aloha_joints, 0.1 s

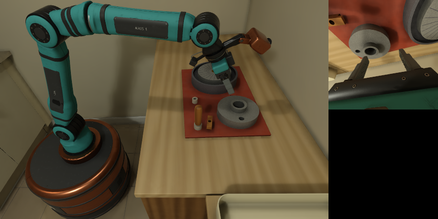R joints 33 14 82 4 58 -8, 768 -453 125, 38 -19 -90, 45 90 0, 80. Camera 365 -933 567, 21 70 -68, 93 -36 -9
[0.584, 0.252, 1.434, 0.067, 1.015, -0.144, 0.72]

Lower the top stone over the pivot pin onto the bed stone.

[0.631, 0.302, 1.425, 0.076, 0.970, -0.177, 0.72]
